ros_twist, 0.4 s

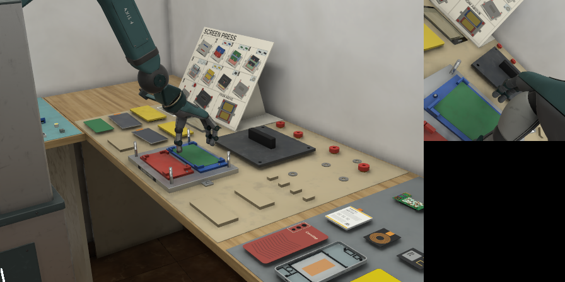R 78 -554 54, 0 -1 -100, 0 -100 1, 79, tips 15 -1 124, 21 94 125, 4 94 125. Base. Camera -1063 75 568, 80 -48 -36, -52 -85 -3

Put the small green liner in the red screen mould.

twist: {linear: {x: -0.001, y: 0.174, z: 0.075}, angular: {x: -0.02, y: 0.00, z: 0.00}}
gripper: {position: 0.073}
thumb: {thumb_x: 0.000, thumb_y: -0.003, thumb_z: 0.001}
index: {index_x: 0.000, index_y: 0.005, index_z: 0.001}
middle: {middle_x: 0.000, middle_y: 0.002, middle_z: 0.001}
cmd_vel: {linear: {x: 0.000, y: 0.000}, angular: {z: 0.000}}
